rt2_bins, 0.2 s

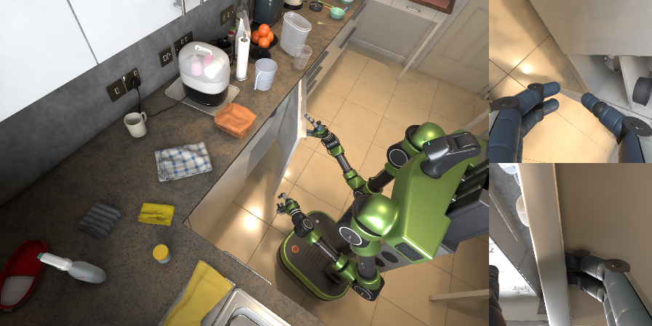R 571 -207 863, 84 54 5, 4 2 -100, 67, tips 0 -93 135, 12 -9 133, -12 -9 132. L 389 130 651, 62 -25 -74, 61 -44 66, 25, tips 0 22 146, 12 -21 147, -12 -21 146. Base. Camera 234 749 1903, 31 -44 -84, -73 -68 9

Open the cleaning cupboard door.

0 149 141 128 128 128 123 117 128 128 128 128 128 128 128 128 128 128 128 128 128 128 128 204 128 128 128 128 128 128 128 128 128 128 128 128
